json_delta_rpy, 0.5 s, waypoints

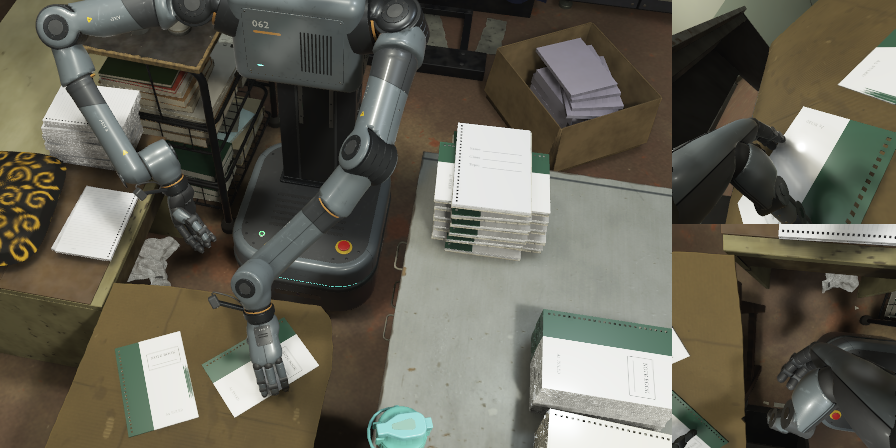R 382 -178 523, 51 77 -38, -20 -32 -92, 38, tips 17 20 123, 26 74 125, 6 74 125, -15 74 121. L 639 36 468, -7 4 -100, -91 -41 4, 96, tips 17 12 122, 29 -106 123, 6 -108 125, -18 -107 121. Camera 1324 327 1976, -58 -11 -80, -20 98 0

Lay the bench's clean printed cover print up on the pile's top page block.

{"right": {"position": {"x": -0.2, "y": 0.0, "z": -0.3}, "thumb": {"thumb_x": -0.3, "thumb_y": -0.7, "thumb_z": 0.1}, "index": {"index_x": -0.4, "index_y": 0.0, "index_z": 0.0}, "ring": {"ring_x": -0.2, "ring_y": -0.6, "ring_z": 0.0}}, "left": {"position": {"x": -18.3, "y": -16.6, "z": -0.9}, "rotation": {"roll": -0.2, "pitch": 0.2, "yaw": -4.1}, "thumb": {"thumb_x": 0.1, "thumb_y": 0.2, "thumb_z": 0.1}, "index": {"index_x": -0.1, "index_y": -0.7, "index_z": -0.5}, "middle": {"middle_x": 0.0, "middle_y": 1.0, "middle_z": -1.0}, "ring": {"ring_x": 0.4, "ring_y": 0.0, "ring_z": 0.0}}}
